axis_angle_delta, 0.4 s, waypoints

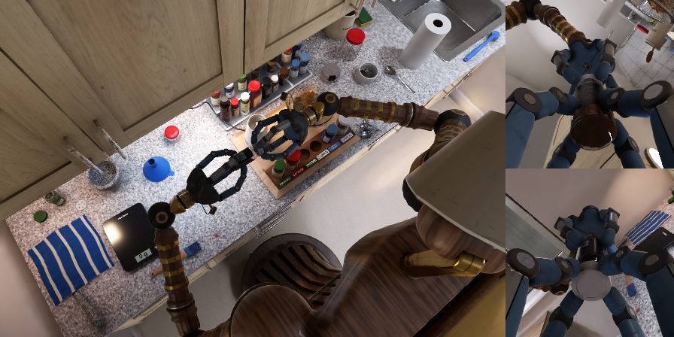R 481 -56 334, 1 100 -1, -2 0 -100, 36, tips 0 -27 177, 28 -2 177, 5 29 178, -27 3 178. L 481 35 329, 0 -100 0, 22 0 -98, 38, tips 0 27 178, 23 -6 177, -12 -30 178, -33 6 180. Base. Camera 173 246 1333, 25 -22 -94, -59 -80 3

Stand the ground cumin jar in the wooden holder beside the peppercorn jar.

right position: -0.1 0.0 0.1; rotation: 0.05 0.93 0.36 2.7; gripper: 2.1; thumb: 0.5 3.0 -1.9; index: -3.8 1.3 -2.3; middle: -1.6 -4.5 -3.3; ring: 3.8 -1.1 -2.6
left position: 0.0 0.1 -0.1; rotation: 0.00 -0.99 -0.16 2.8; gripper: 2.2; thumb: 0.0 -3.0 -1.8; index: -3.9 0.6 -2.9; middle: 1.2 4.6 -3.0; ring: 4.9 -0.6 -3.2
base: 0.0 0.0 0.0
